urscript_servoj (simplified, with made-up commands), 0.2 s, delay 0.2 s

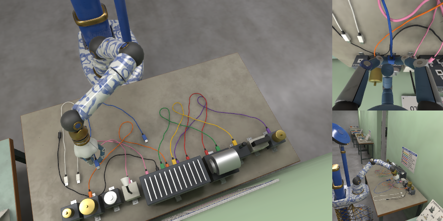R joints 148 -52 93 93 71 72 -121, 597 -162 113, 39 -4 -92, 49 85 18, 16, tips 0 -5 144, 14 17 141, 18 -11 95. Torso joints 402. Base. Camera 862 32 1086, -37 15 -92, 34 94 2
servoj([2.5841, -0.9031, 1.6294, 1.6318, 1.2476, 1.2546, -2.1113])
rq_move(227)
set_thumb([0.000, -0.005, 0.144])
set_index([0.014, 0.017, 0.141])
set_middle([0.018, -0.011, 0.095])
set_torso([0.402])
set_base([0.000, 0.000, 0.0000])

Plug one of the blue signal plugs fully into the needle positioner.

servoj([2.5354, -0.9112, 1.6420, 1.6786, 1.3908, 1.1398, -2.1474])
rq_move(254)
set_thumb([0.000, 0.010, 0.134])
set_index([-0.001, -0.003, 0.130])
set_torso([0.403])
